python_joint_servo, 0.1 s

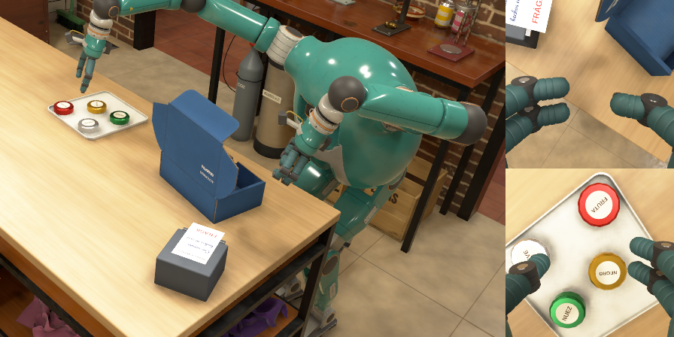R joints 134 80 -104 62 -78 77 -55, 660 -473 914, 23 -12 -97, -44 -90 1, 68, tips 0 -43 146, 12 41 147, -12 41 146. L joints 147 87 -98 89 -58 78 -107, 582 265 1017, 23 -34 -91, -76 -65 5, 31, tips 0 25 130, 12 -23 131, -12 -23 131. Torso joints 330. Base. Camera 1414 978 1716, -61 -58 -54, -75 64 15
right.servo_j([2.337, 1.391, -1.820, 1.089, -1.355, 1.352, -0.956])
right.gripper.move(0.068)
right.move_thumb(0.000, -0.043, 0.146)
right.move_index(0.012, 0.041, 0.147)
right.move_middle(-0.012, 0.041, 0.146)
left.servo_j([2.569, 1.511, -1.716, 1.552, -1.009, 1.353, -1.860])
left.gripper.move(0.031)
left.move_thumb(0.000, 0.025, 0.130)
left.move_index(0.012, -0.023, 0.131)
left.move_middle(-0.012, -0.023, 0.131)
torso.move(0.330)
base.move(0.000, 0.000, 0.000)

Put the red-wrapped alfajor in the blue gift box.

right.servo_j([2.315, 1.354, -1.825, 1.025, -1.355, 1.350, -0.898])
right.move_index(0.012, 0.042, 0.147)
right.move_middle(-0.012, 0.042, 0.146)
left.move_thumb(0.000, 0.024, 0.129)
